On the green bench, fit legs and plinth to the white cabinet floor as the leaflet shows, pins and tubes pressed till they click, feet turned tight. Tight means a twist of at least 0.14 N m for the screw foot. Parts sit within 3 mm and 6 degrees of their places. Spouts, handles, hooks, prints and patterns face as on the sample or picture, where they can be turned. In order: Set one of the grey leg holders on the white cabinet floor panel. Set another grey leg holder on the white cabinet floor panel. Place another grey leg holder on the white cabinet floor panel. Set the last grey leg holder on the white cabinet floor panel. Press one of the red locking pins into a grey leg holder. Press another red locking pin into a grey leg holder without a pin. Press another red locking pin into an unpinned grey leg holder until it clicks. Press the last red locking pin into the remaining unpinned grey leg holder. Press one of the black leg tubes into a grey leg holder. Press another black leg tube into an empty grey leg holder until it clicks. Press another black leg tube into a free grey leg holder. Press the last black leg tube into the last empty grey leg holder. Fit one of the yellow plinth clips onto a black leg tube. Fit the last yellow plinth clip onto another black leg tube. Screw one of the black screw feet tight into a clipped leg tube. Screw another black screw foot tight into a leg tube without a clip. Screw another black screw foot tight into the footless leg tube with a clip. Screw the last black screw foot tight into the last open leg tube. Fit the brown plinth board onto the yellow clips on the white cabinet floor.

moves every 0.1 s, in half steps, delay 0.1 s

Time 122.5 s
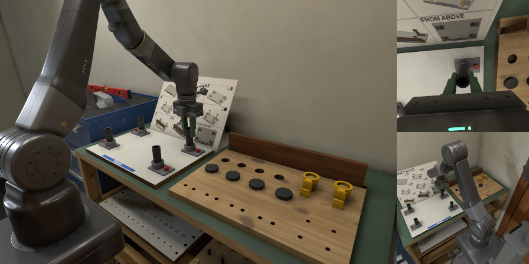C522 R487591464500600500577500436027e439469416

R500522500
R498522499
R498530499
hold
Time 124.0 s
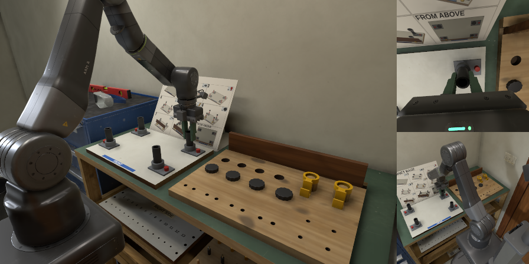C522 R488595464501600501577500436027e440470418

R500494497499500502500
hold
hold
R498498499
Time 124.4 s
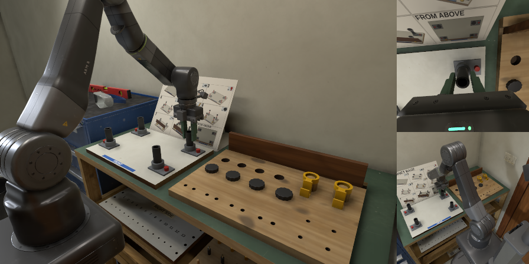C522 R488595464500600501577500436043e441470418

R498490499
R498472499
R503450495500500500513
R514432488
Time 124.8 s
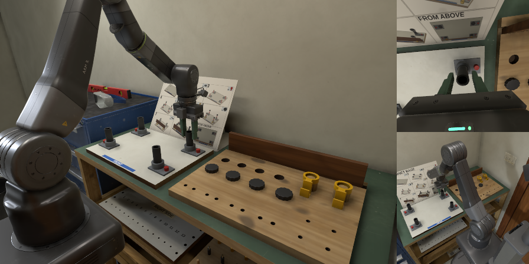C522 R487593464500600500577500436043e440469417

R535438468
R566462446
R588486432
R592504426500498500500
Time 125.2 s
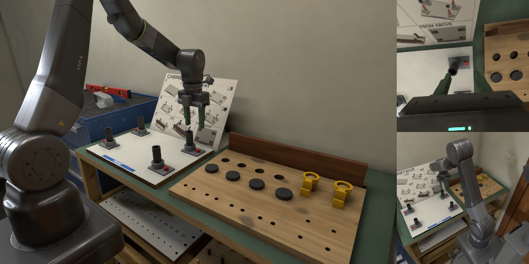C522 R496580458500600500577500436056e440465409

R592510426
R592510426
R591510428
R590510426498498499500
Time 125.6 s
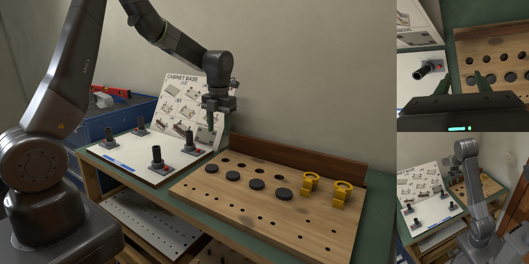C522 R517581442500600501577501437056e452468404

R590510426
R591510428
R591510428
R591510428
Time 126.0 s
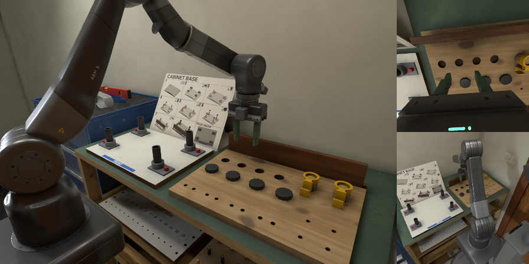C522 R537584426499600500578500437056e465473400

R591510428
R591510428501498498500
R588508428
R583508432498498499500
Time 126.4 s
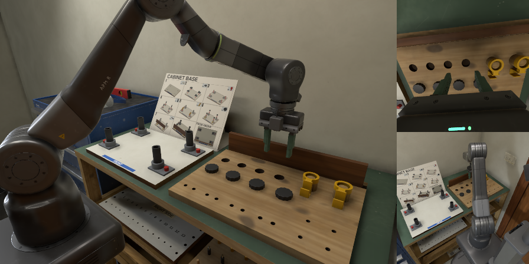C522 R555586412499600500578501437056e479482394

R570508444
R549506459
R527500475
R509498491
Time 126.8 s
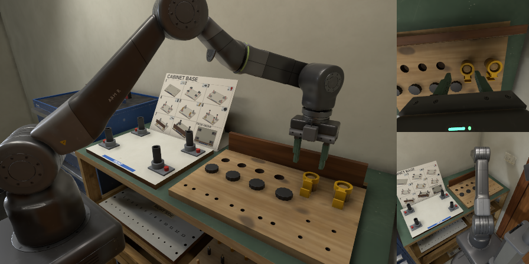C522 R574588397499600500579500438056e490492389

hold
hold
hold
R497520500
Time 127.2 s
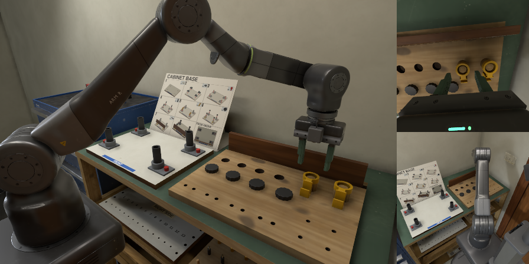C522 R575589396500600500579500438056e491493389

R497544500
R497550500
R497540500500500500460
R496520499501500498460
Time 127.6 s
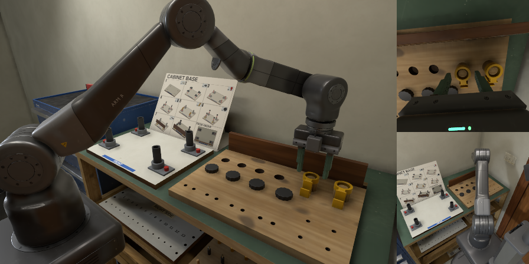C522 R575596396500600500579500438056e493496389

R496506499501500498460
R497498500500500500460
R497498500500500500490
R498498499500500500490
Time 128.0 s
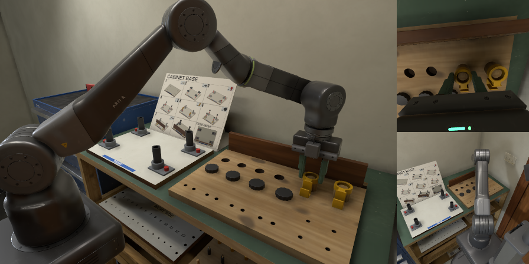C522 R575599396500600500579500438041e493497389

R498494499500500500490
R497476500
R493454503
R475436511
